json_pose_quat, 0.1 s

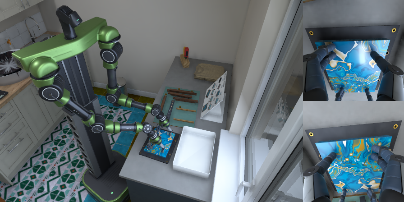R 449 173 48, 0 0 -100, -96 -27 0, 85, tips 0 -51 145, 12 51 146, -12 51 146. L 403 347 48, 0 1 -100, 99 14 0, 85, tips 0 51 146, 12 -51 146, -12 -50 146. Base. Camera 1065 -599 1443, -47 57 -67, 79 61 -3
{"right": {"position": [0.449, 0.173, 0.048], "rotation": [0.001, 0.797, -0.604, 0.000], "gripper": 0.085, "thumb": [0.000, -0.051, 0.145], "index": [0.012, 0.051, 0.146], "middle": [-0.012, 0.051, 0.146]}, "left": {"position": [0.403, 0.347, 0.048], "rotation": [0.004, -0.655, -0.756, -0.002], "gripper": 0.085, "thumb": [0.000, 0.051, 0.146], "index": [0.012, -0.051, 0.146], "middle": [-0.012, -0.050, 0.146]}, "base": [0.000, 0.000, 0.000]}

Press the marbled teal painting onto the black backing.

{"right": {"position": [0.447, 0.172, 0.037], "rotation": [0.002, 0.796, -0.605, -0.003], "gripper": 0.084, "thumb": [0.000, -0.051, 0.146], "index": [0.012, 0.049, 0.147], "middle": [-0.012, 0.050, 0.147]}, "left": {"position": [0.402, 0.345, 0.038], "rotation": [0.000, -0.652, -0.758, 0.000], "gripper": 0.084, "index": [0.012, -0.050, 0.147], "middle": [-0.012, -0.050, 0.147]}}
